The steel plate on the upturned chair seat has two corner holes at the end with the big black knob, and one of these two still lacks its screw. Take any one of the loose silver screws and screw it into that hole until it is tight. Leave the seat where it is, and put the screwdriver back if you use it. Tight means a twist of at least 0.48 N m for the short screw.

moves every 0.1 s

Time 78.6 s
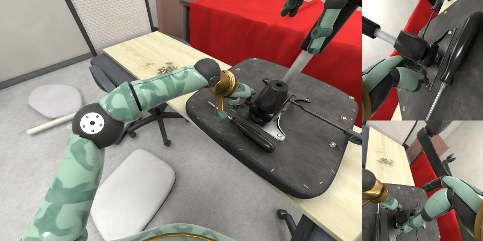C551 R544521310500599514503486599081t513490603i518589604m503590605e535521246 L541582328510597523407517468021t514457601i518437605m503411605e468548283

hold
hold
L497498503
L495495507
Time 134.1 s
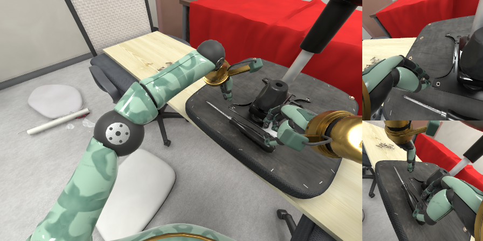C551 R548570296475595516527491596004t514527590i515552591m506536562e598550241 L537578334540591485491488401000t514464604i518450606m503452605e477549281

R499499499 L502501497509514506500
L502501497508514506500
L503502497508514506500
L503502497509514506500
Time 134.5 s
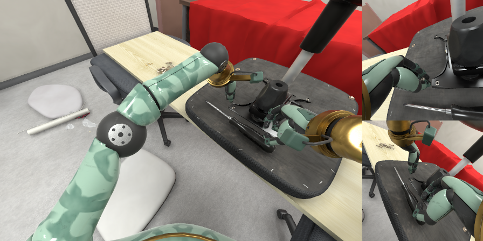C551 R548570296475595516527491596004t514527590i515552591m506536562e598550241 L539579334529595489473497404000t514464604i518450606m503452605e478550280

L503502497509514506500
L502502497508514507500
L502503496508514507500
L503503496508514506500
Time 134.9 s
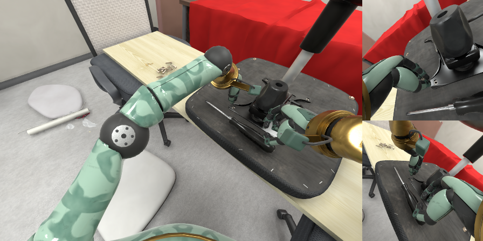C551 R548570296475595516527491596004t514527590i515552591m506536562e598550241 L540580333516599498450506414000t514464604i518450606m503452605e479550280

L503503496509514506500
L503503496509514506500
L503503496508514506500
L503503496508513506500
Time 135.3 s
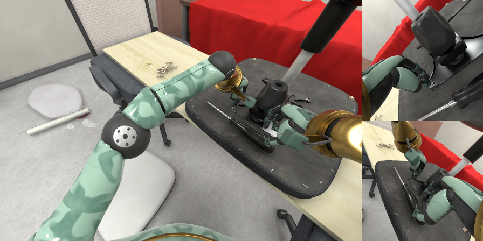C551 R548570297475595516527491596004t514527590i515552591m506536562e598550241 L542582333507599508432510427000t514464604i518450606m503452605e479551280

L502503497507511505500
L500502497505508504500
L499501497503506503500
L499501498502504502500
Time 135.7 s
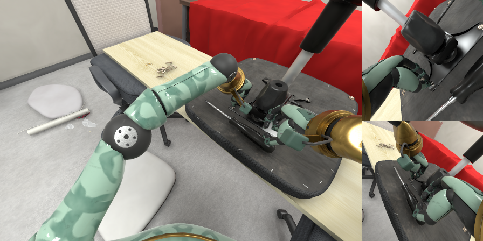C551 R548570297475595516527491596004t514527590i515552591m506536562e598550241 L543582333502599514424511436000t514464604i518450606m503452605e479551280

hold
hold
L499502498
L499504498
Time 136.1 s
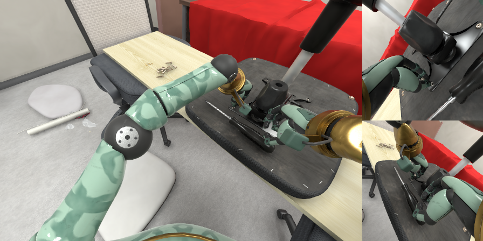C551 R548570297475595516527491596004t514527590i515552591m506536562e598550241 L543583333502599515423511437000t514464604i518450606m503452605e480551280

L498505499
L498505499
L498505498
L498504498
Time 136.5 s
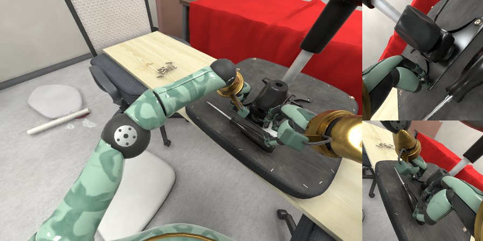C551 R548570297475595516527491596004t514527590i515552591m506536562e598550241 L543585333502599515423511437000t514464604i518450606m503452605e479551281

L499502498
L499502498
hold
hold
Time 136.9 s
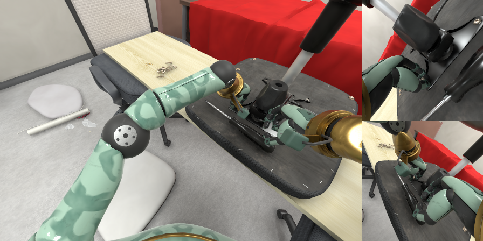C551 R548570297475595517527491596004t514527590i515552591m506536562e598550241 L543586333502599515423511437000t514464604i518450606m503452605e479552281

hold
Lt499501500
hold
L498499499
L498498499t499501500
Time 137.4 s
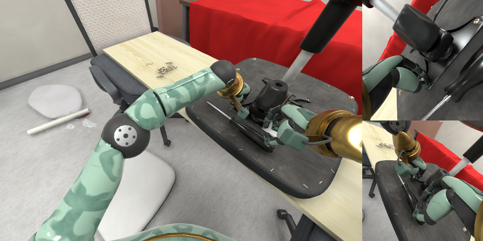C551 R548570297475595516527491596004t514527590i515552591m506536562e598550241 L543586333502599514423511437001t514464604i518450606m503452605e479552281

L498497499
Lt501500500
L499499498
hold
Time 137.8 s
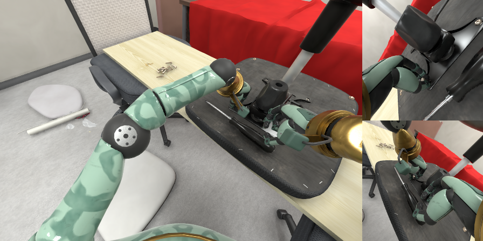C551 R548570297475595516527491596004t514527590i515552591m506536562e598550241 L543585333502599514423511437001t514464604i518450606m503452605e479551281

hold
hold
Li500498500m501498500
hold
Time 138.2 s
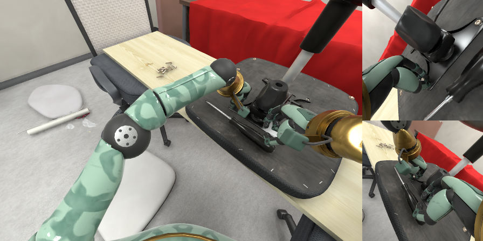C551 R548570297475595516527491596004t514527590i515552591m506536562e598550241 L543585333502599515423511437001t514464604i518450606m503451605e479551281

Lm500498500
Li500498500m500498500
hold
hold
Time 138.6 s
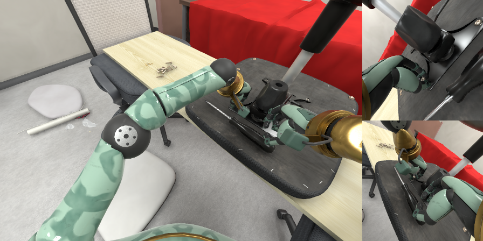C551 R548570297475595516527491596004t514527590i515552591m506536562e598550241 L543585333502599515423511437004t514464604i518447606m504449605e479551281

hold
hold
hold
R501501500500497501500
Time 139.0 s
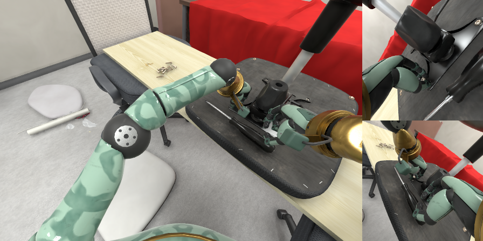C551 R548570297475595516527491596004t514527590i515552591m506536562e598550241 L543585333502599515423511437004t514464604i518447606m504449605e479551281

R503502502499494504500
R506504503498491506500e509522500
R508505504498488507500e510526500
R508505504498487507500e508524499
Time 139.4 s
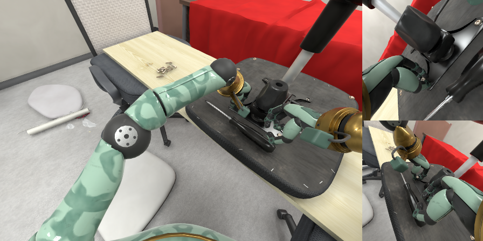C551 R550572298465593510514495599004t514527590i515552591m506536562e602558240 L543585333502599515423511437004t514464604i518447606m504449605e479551281

R508505504498487507500
R508506504498487508500
R507505504498488508500
R506504504499490506500 L498500498
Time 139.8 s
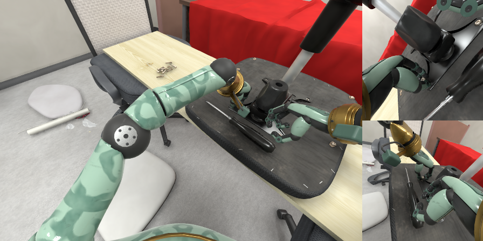C551 R553574300454589499495499600004t514527590i515552591m506536562e603565239 L543585333502599515423511437004t514464604i518447606m504449605e479551281

R504503503499492505500
R503502502499495503500
R502501501500497502500
R500501499500498501500
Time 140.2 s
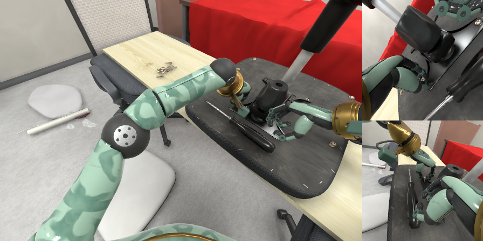C551 R555575301449586493486499599004t514527590i515552591m506536562e604566239 L543585333502599515423511437004t514464604i518447606m504449605e479551281

R499500499
hold
hold
R499500499 L498500498498499499500
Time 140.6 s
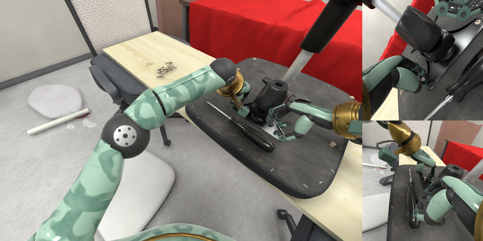C551 R555575301449586493485500599004t514527590i515552591m506536562e604566239 L543585333502599515423511437004t514464604i518447606m504449605e479551281

L498500498496499498500
L498499498495499498500
L497499499494498498500
L497500499494498498500
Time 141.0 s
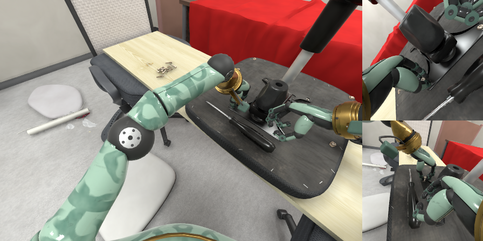C551 R555575301449586493485500599004t514527590i515552591m506536562e604566239 L542584333504600508424508435004t514464604i518447606m504449605e481553281

L498501498495498498500
L498502497497499499500
hold
hold
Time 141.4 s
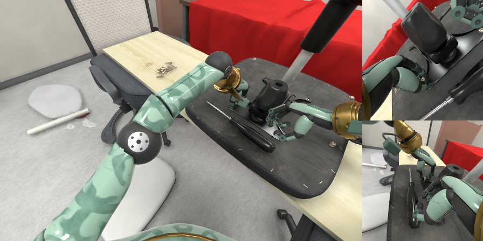C551 R555575301449586493485500599004t514527590i515552591m506536562e604566239 L542585332506600502426506433004t514464604i518447606m504449605e483555280

hold
hold
L497500498
L496501497
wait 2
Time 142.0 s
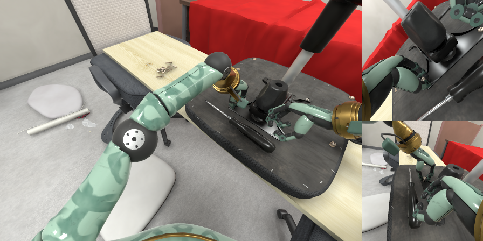C551 R555575301449586493485500599004t514527590i515552591m506536562e604566239 L542585332506600502426506433004t514464604i518447606m504449605e481554281

L498501498
hold
hold
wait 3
L498501496
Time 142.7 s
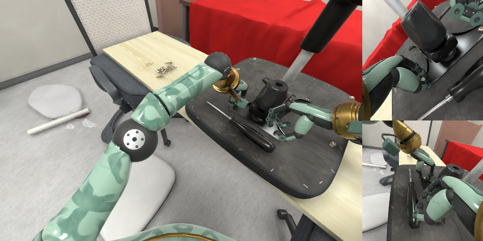C551 R555575301449586493485500599004t514527590i515552591m506536562e604566239 L542585332506600502426506433004t514464604i518447606m504449605e481555281

hold
L497500497
hold
hold
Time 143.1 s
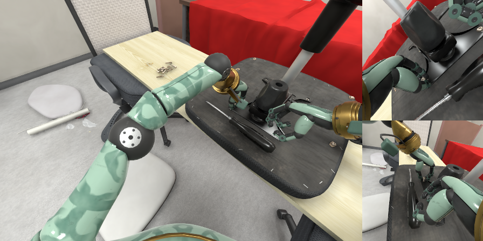C551 R555575301449586493485500599004t514527590i515552591m506536562e604566239 L542585332506600502426506433004t514464604i518447606m504449605e480554281

L499500498
hold
hold
L498501498
hold
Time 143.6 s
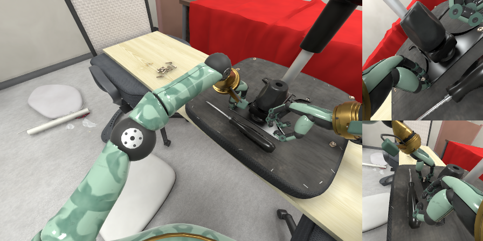C551 R555575301449586493485500599004t514527590i515552591m506536562e604566239 L542585332506600502426506433004t514464604i518447606m504449605e481554281

hold
L498500498
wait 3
L499500498
L499501498
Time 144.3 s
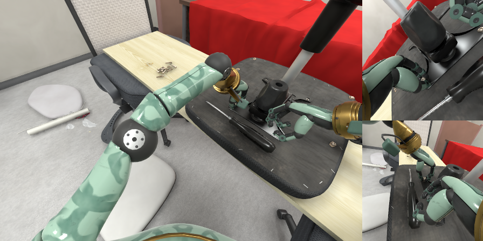C551 R555575301449586493485500599004t514527590i515552591m506536562e604566239 L542585332506600502426506433004t514464604i518447606m504449605e481554281

hold
hold
L498501498
hold
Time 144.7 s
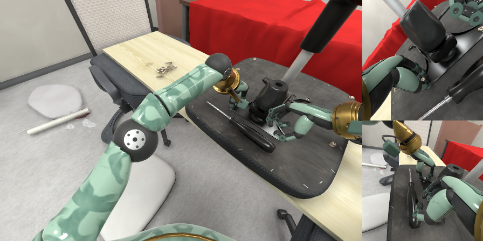C551 R555575301449586493485500599004t514527590i515552591m506536562e604566239 L542586332506600502426506433004t514464604i518447606m504448605e482555281

hold
hold
Lt499503501i499498500m500498500
hold
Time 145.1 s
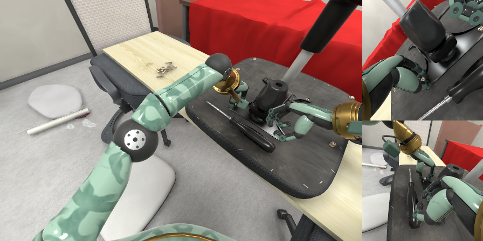C551 R555575301449586493485500599004t514527590i515552591m506536562e604566239 L542586332506600502426506433006t514465604i518446606m504448605e482555281

hold
Li500498500m500498500
Lt499502501
Lm500498500
Lt498501500i500498500m500498500
Lt500501500m500498500
Lm500498500
Lt501499500i500498500m500498500
Lm500498500
